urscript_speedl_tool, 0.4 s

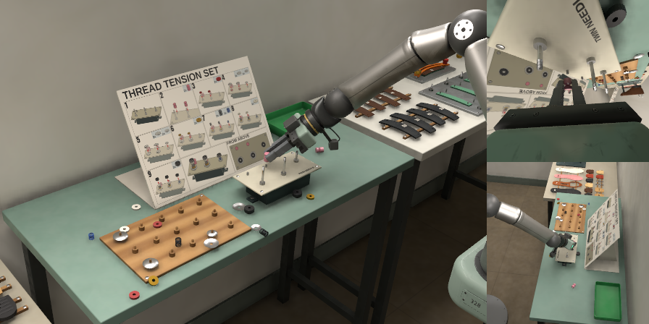R 102 748 1327, -75 65 -10, 13 0 -99, 15. Base. Camera 1685, 2 50 86, 100 -4 0

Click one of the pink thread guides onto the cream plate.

speedl(in_tool([0.003, -0.002, 0.005, 0.00, 0.00, 0.00]), a=5)
rq_move(239)
set_base([0.000, 0.000, 0.000])
